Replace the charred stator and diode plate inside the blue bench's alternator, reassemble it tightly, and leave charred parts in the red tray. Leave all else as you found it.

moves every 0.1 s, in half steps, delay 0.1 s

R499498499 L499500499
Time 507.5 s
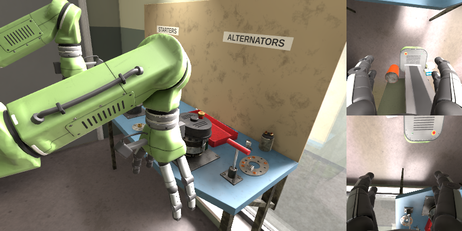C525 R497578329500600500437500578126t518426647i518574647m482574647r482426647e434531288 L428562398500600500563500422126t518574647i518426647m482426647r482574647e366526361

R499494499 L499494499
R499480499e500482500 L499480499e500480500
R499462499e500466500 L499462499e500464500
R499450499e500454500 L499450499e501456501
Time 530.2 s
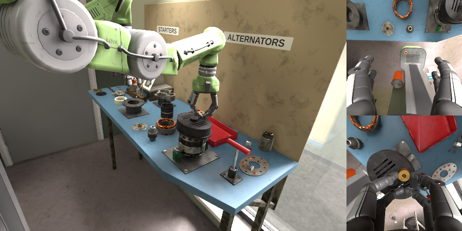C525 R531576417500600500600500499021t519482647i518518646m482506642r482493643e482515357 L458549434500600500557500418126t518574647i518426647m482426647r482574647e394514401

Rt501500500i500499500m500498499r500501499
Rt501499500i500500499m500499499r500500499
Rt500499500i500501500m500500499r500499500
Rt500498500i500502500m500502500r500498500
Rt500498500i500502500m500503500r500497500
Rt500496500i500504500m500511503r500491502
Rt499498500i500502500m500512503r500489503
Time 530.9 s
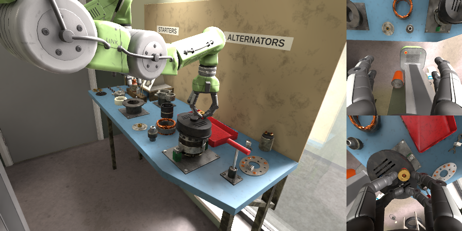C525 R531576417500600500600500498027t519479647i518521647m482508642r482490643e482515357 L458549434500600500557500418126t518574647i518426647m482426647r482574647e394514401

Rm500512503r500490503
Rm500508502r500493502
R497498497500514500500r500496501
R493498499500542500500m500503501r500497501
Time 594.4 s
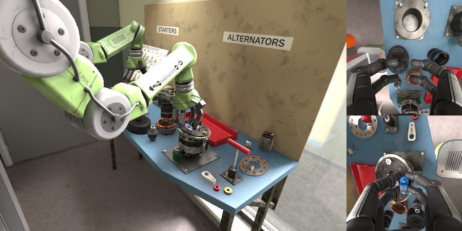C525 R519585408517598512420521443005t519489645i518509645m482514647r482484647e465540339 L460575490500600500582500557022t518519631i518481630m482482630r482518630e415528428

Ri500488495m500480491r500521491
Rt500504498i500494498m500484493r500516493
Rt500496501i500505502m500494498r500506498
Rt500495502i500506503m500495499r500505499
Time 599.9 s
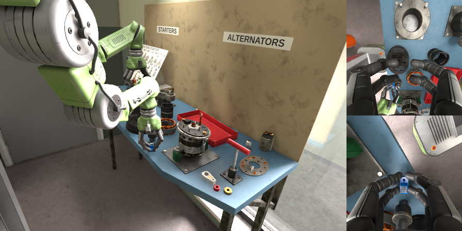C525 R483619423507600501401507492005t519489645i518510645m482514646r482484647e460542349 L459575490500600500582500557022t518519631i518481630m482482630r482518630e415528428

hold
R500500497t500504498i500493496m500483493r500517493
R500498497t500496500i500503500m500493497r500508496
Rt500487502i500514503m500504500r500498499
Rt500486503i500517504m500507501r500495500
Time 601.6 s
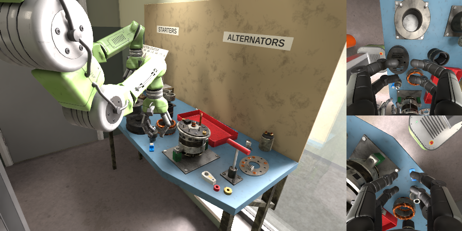C525 R490596419506600501402506517025t519480647i518520647m482521647r482479646e461541346 L460575490500600500582500557022t518519631i518481630m482482630r482518630e415528428

R576420462503578503500
R591442457503594503500
R601464449503604503500
R608478447503608503500
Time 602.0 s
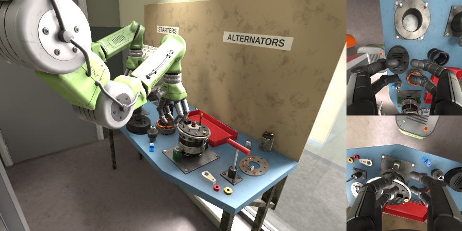C525 R507581412505600501428503569025t519480647i518520647m482521646r482479646e466539346 L459575490500600500582500557022t518519631i518481630m482482630r482518630e415528429

R609488445503610503500
R608496447502612504500
R606504445502610504500
R606508445502610501500
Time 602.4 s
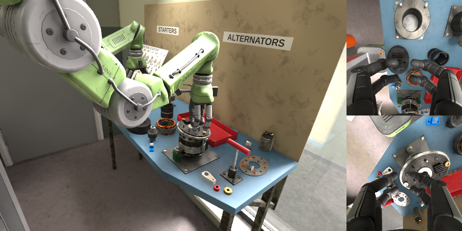C525 R529579401502600500499500600025t519480647i518520647m482521646r482479646e475537347 L460575490500600500582500557022t518519631i518481630m482482630r482518630e415528428

R605508447502608501500
R599508450502604501500
R582508459500586500500
R554508470500560500500
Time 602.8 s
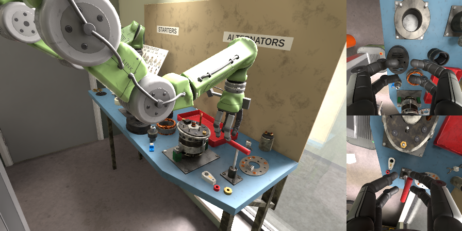C525 R551582391500600500568500573025t519480647i518520647m482521646r482479646e487534347 L460575490500600500582500557022t518519631i518481630m482482630r482518630e415528428

R527506483500534500500
R509500492
R500498497500502497500
hold
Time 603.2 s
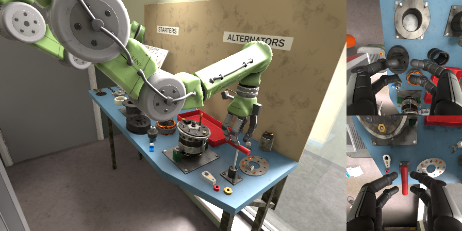C525 R556583388499600500582500557025t519480647i518520647m482521646r482479646e492532347 L460575490500600500582500557022t518519631i518481630m482482630r482518630e415528428

hold
R500506500
R500520500500498500500
R501528498
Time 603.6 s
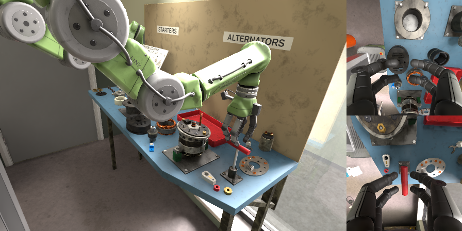C525 R556584388500600500582500557025t519480647i518520647m482521646r482479646e492533347 L460575490500600500582500557022t518519631i518481630m482482630r482518630e415528428

R500528497
R497520497
hold
hold
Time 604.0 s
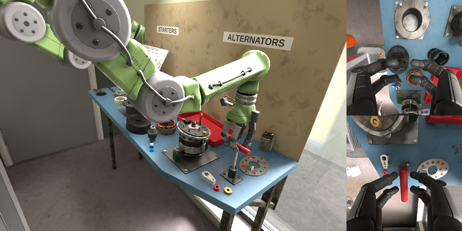C525 R557589388500600500582500558025t519480647i518520647m482521646r482479646e492533346 L460575490500600500582500557022t518519631i518481630m482482630r482518630e415528428

hold
Rt500503500i500496500m500497500r500502501
Rt500505500i500495500m500495500r500504501
Rt500505500i500495500
Rt500505500i500494500m500495500r500506500
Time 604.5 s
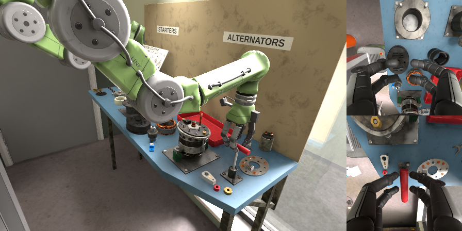C525 R556589388500600500582500558020t519482647i518518647m482519647r482480647e491533346 L460575490500600500582500557022t518519631i518481630m482482630r482518630e415528428

Rt500505500i500494500m500495500r500506500
Rt500499500i500499500m500495500r500506500
Rt500508497i500488495m500489496r500511496
Rt500520490i500471484m500473486r500528485
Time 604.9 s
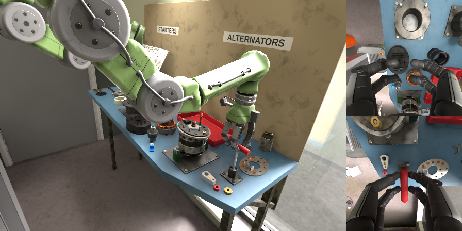C525 R556589388500600500582500558015t519485647i518516648m482515647r482484648e491533346 L460575490500600500582500557022t518519631i518481630m482482630r482518630e415528428

Rt500531481i500458471m500459472r500542471
Rt500532480i500456469m500457470r500543469
R498494499t500531481i500457470m500458471
R498482499t500530482r500541471
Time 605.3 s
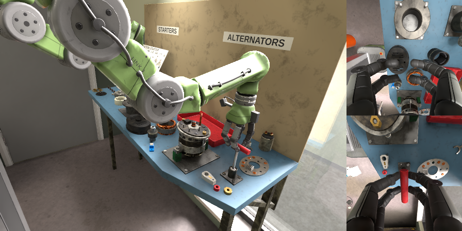C525 R557589388500600500582500558010t519487645i518514646m482513646r482487646e491533346 L460575490500600500582500557022t518519631i518481630m482482630r482518630e415528428

R500468497
R500458497m500458471
R498452499
R493448505
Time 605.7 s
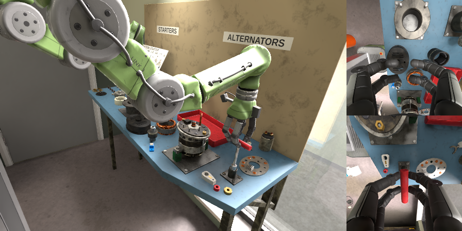C525 R557584388500600500582500558010t519487645i518514646m482513646r482487646e492533346 L460575490500600500582500557022t518519631i518481630m482482630r482518630e415528428

R485442511
R468430528
R455420544
R448416553
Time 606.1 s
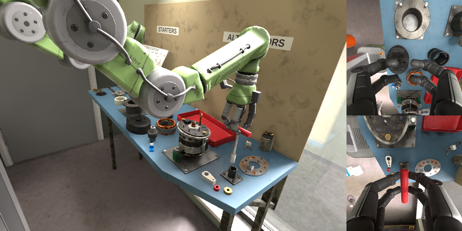C525 R554572391501600500582499558010t519487645i518514646m482513646r482487646e492531348 L460575490500600500582500557022t518519631i518481630m482482630r482518630e415528428

R444416555
R438416558
R434416560
R432422565
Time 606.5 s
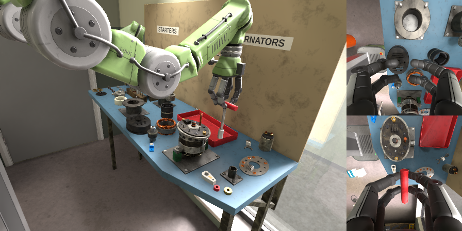C525 R543555402501600500582499558010t519487645i518514646m482513646r482487646e489521354 L460575490500600500582500557022t518519631i518481630m482482630r482518630e415528428

R429430571
R423456579e475448536 Le502502501
R419484581e473470538
R425520573500502500500e474496533
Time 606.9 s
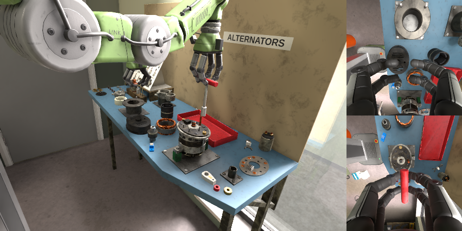C525 R528543417501600500582500558010t519487645i518514646m482513646r482487646e483507360 L460575490500600500582500557022t518519631i518481630m482482630r482518630e415529428

R434546562e477518528
R455554541 Le502496501
R478544520
R493524505
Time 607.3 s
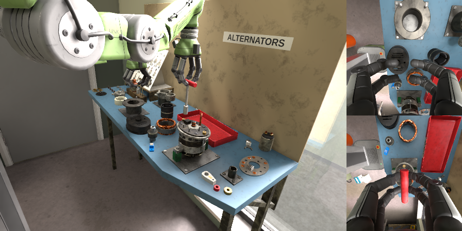C525 R514550431501600498582500557010t519487645i518514646m482513646r482487646e478509366 L460575490500600500582500557022t518519631i518481630m482482630r482518630e415529428

L500498494
R501498496503500500500
hold
hold
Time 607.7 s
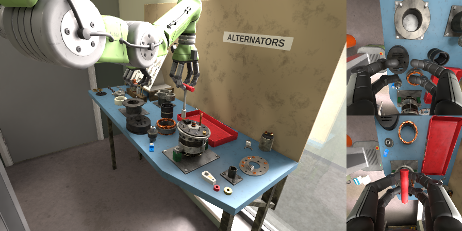C525 R514554432501600500582500557010t519487645i518514646m482513646r482487646e477511366 L460575490500600500582500557022t518519631i518481630m482482630r482518630e415528428

R498502496501498498500
R498508493
R498514493501498498500
R500512494
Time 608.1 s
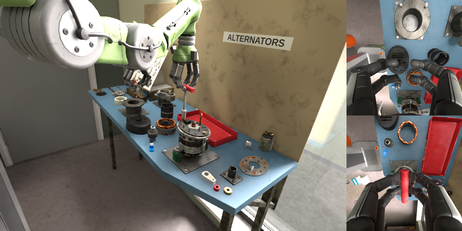C525 R513555432501600500582499558010t519487645i518514646m482513646r482487646e477513366 L460575490500600500582500557022t518519631i518481630m482482630r482518630e415528428

R500506497
hold
hold
hold
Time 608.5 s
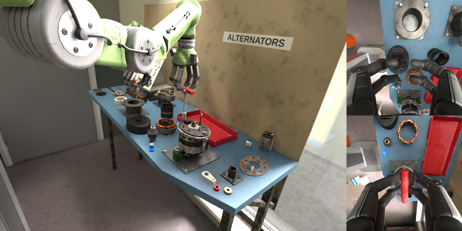C525 R514557432501600501581498558010t519487645i518514646m482513646r482487646e477514365 L460575490500600500582500557022t518519631i518481630m482482630r482518630e415528428

R498502496t500516493i500475488m500476488r500523489
R498506496t500501500i500499500m500499500r500501500
Rt500499500i500501500m500501500r500499500
Rt500499500i500501500m500501500r500499500
Rt500499499i500501499m500501499r500499499
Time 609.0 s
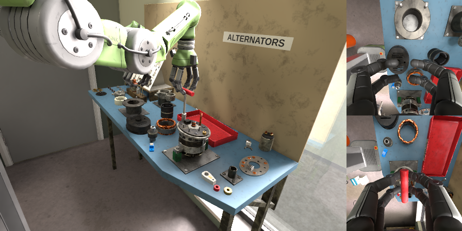C525 R513558431502600501581498558014t519486646i518516647m482515646r482485647e477515365 L460575490500600500582500557022t518519631i518481630m482482630r482518630e415528428

R501500496t500498499i500501499m500501499r500498499
R507498488499490502500t500497499i500502499m500502499
R513496482497474503500i500502500m500502500r500498500
R510496485499438502500t500499500r500499500
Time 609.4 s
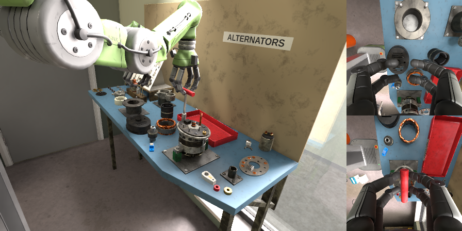C525 R514558430501600500578499562019t519483645i518518646m482517646r482483646e477514365 L460575490500600500582500557022t518519631i518481630m482482630r482518630e415528428

R504498493500402500500t500501500
R498498496500384500500i500499500r500501500
R498500496500380500500
R500500497500378500500r500502500
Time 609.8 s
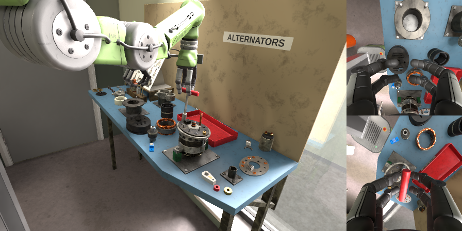C525 R515557429500600500522500598021t519483645i518519646m482518646r482481646e477512364 L460575490500600500582500557022t518519631i518481630m482482630r482518630e415528428

R500498497500378500500
R500498497500378500500e498472499 Le502502501
R500498497500378500500
R500498497500378500500
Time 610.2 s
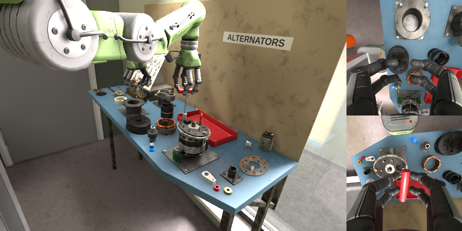C525 R515558429500600500439500579020t519483645i518519646m482518646r482482646e477508363 L460575490500600500582500557022t518519631i518481630m482482630r482518630e415528428

R498500496500378500500
R498498496501380498500
R500498497501380498500
R500498497500380500500e502474501 Le502502501
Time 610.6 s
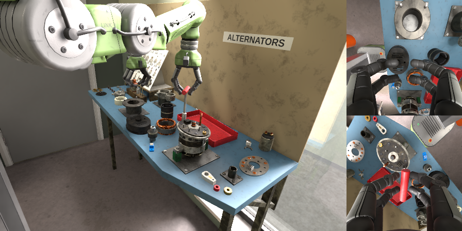C525 R515558429500600500400500504020t519483645i518519646m482518646r482482646e477504362 L460575490500600500582500557022t518519631i518481630m482482630r482518630e415528428

R500498497500378500500
R500498497500378500500e502492501
R498500496500378500500
R498498496501378498500e502500501
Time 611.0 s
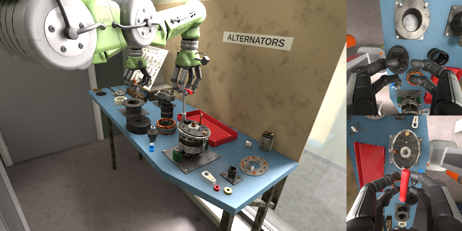C525 R515558429500600500433500426020t519483645i518519646m482518646r482482646e477500362 L460575490500600500582500557022t518519631i518481630m482482630r482518630e415529428

R500498497501378498500e502504501
R500498497500378500500e502508501 Le502492501
R498498496500378500500
R498498499500378500500e502496501
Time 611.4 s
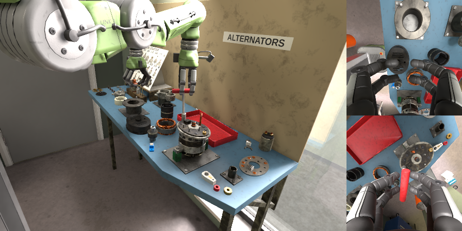C525 R515557429500600500513500401020t519483645i518519646m482518646r482482646e477500362 L460575490500600500582500557022t518519631i518481630m482482630r482518630e415529428

R498500496500382500500
R500498497500402500500e502500501
R500498497500434500500
R500494497501484498500
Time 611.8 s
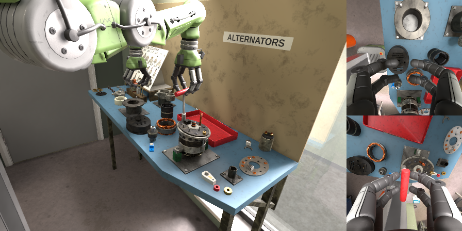C525 R515558429500600500578500437020t519483645i518519646m482518646r482482646e477499362 L460575490500600500582500557022t518519631i518481630m482482630r482518630e415529428

R500484497501528498500
R498464496500538500500
R498448496500534500500t500499501i500501500r500498500
R500460497500560500500t500498501m500501500
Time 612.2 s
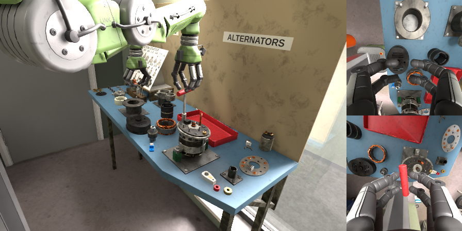C525 R515553429500600500569500428019t519483645i518518646m482518646r482483646e476499362 L460575490500600500582500557022t518519631i518481630m482482630r482518630e415529428

R500484497500596500500t500498501m500502501
R500498497502618501500t500498501e503512505
R500500497502622501500i500501500r500499500
R500500497500622500500
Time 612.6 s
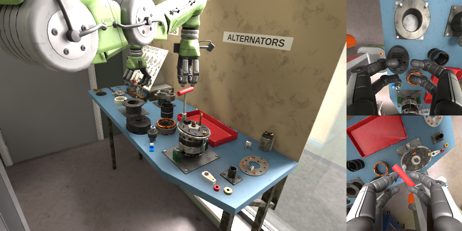C525 R515549429500600500508500400023t519481647i518519646m482520647r482481646e477499363 L460575490500600500582500557022t518519631i518481630m482482630r482518630e415529428

R500498497500622500500
R497498497500622500500
R498498496500624500500
R500498497500624500500
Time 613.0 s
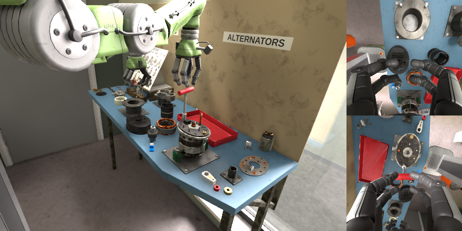C525 R515549429500600500428500431024t519480647i518520646m482520647r482480646e477503364 L460575490500600500582500557022t518519631i518481630m482482630r482518630e415529428

R500500497500622500500
R500500497500622500500
R500500497502622501500e502512504
R500498497502622501500
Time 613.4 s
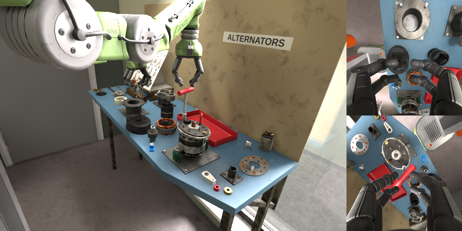C525 R515549429500600500401500512024t519480647i518520646m482520647r482480646e478508365 L460575490500600500582500557022t518519631i518481630m482482630r482518630e415529428

R498498496500622500500e505504504
R498498496500622500500e503500503
R500498497500622500500e503496503
R500498497500622500500e503500503
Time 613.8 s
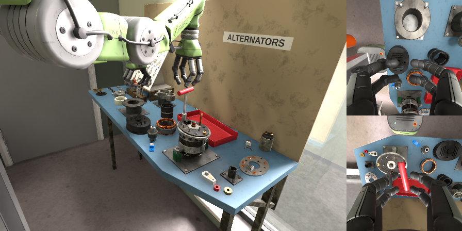C525 R515549429500600500445500584024t519480647i518520646m482520647r482480646e478509365 L459575490500600500582500557022t518519631i518481630m482482630r482518630e415529428

R500498497500622500500e502500501
R498500496500624500500e502500501
R500500497500620500500e502500501
R498500496501602498500e503500500
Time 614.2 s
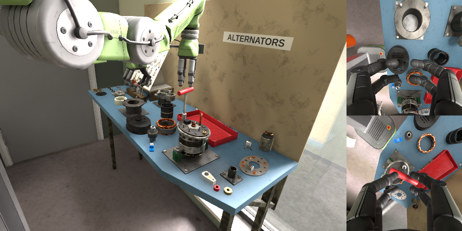C525 R515549429500600499530501595024t519480647i518520646m482520647r482480646e478509365 L460575490500600500582500557022t518519631i518481630m482482630r482518630e415529428

R500498497503578500500
R498498496502544501500
R500498497500516500500
hold
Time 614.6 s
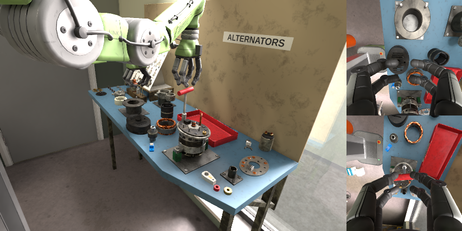C525 R515549429500600500570500571024t519480647i518520646m482520647r482480646e478510365 L459575490500600500582500557022t518519631i518481630m482482630r482518630e415529428

hold
R498516496500496500500
R500532494500490500500
R501540496500480500500
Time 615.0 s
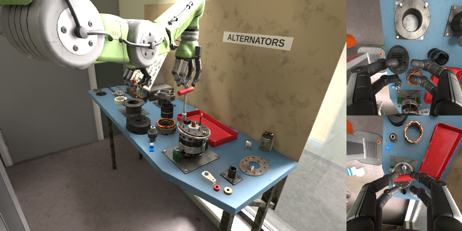C525 R515552429500600500569500572024t519480647i518520646m482520647r482480646e478511365 L460575490500600500582500557022t518519631i518481630m482482630r482518630e415529428

R500534497502464501500
R498522496502432501500e498498493 Le502502501
R498508496501402498500
R500498497501384498500
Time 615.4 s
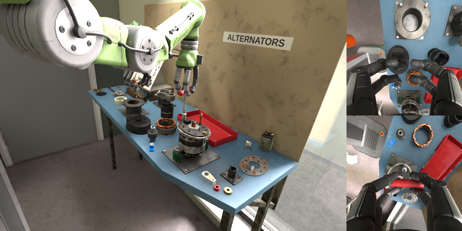C525 R515558429500600500538500592024t519480647i518520646m482520647r482480646e478513364 L460575490500600500582500557022t518519631i518481630m482482630r482518630e415529428

R498498496500380500500
R500498497500380500500
R500498497500378500500
R500498497500380500500
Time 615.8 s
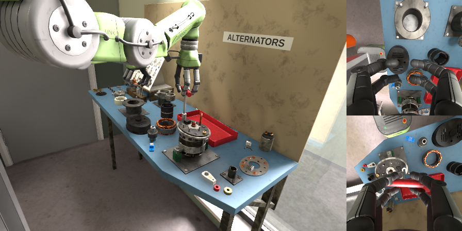C525 R515558429500600500455500589024t519480647i518520646m482520647r482480646e477510363 L460575490500600500582500557022t518519631i518481630m482482630r482518630e415529428

R500498497500380500500
R500498497500378500500
R498498496501380498500
R498498496501380498500
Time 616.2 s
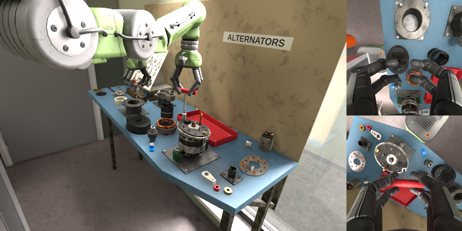C525 R516558429500600500403500523024t519480647i518520646m482520647r482480646e477506363 L460575490500600500582500557022t518519631i518481630m482482630r482518630e415529428

R497498497500380500500
R500500497500378500500
R500500497500378500500
R500498497501380498500
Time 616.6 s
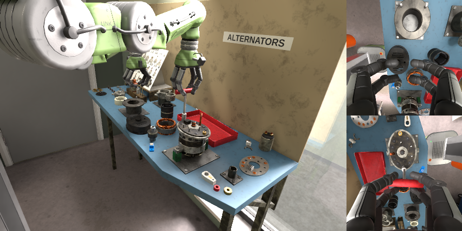C525 R515558429500600500419500441024t519480647i518520646m482520647r482480646e477503362 L460575490500600500582500557022t518519631i518481630m482482630r482518630e415529428

R500498497501380498500
R498500496500378500500e502494501
R498498496500380500500e503504503
R500498497500380500500
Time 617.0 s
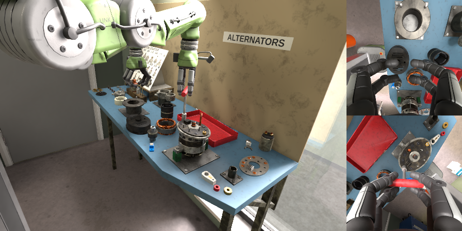C525 R515558429500600500493500400024t519480647i518520646m482520647r482480646e476500362 L460575490500600500582500557022t518519631i518481630m482482630r482518630e415529428

R500498497500382500500e502498501
R500498497501402498500e502502501 Le502492501
R500498497501432498500
R498488496500476500500
